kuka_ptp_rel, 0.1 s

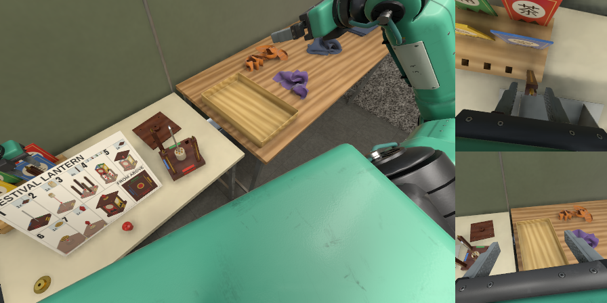R joints 17 72 22 141 -114 89 27, 469 -398 594, 85 0 -53, 14 -97 22, 110. L joints 91 48 -118 69 -85 56 36, 715 460 210, 17 4 -98, 25 -97 0, 46. Torso joints 778. Base. Camera 116 -32 795, 48 -25 -84, -46 -89 0

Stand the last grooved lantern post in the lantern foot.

R: PTP_REL {A1 -0.04, A2 -0.05, A3 0.10, A4 0.03, A5 0.01, A6 0.06, A7 -0.03}
L: PTP_REL {A1 -1.21, A2 -0.66, A3 0.20, A4 -1.26, A5 0.13, A6 -0.78, A7 -0.44}
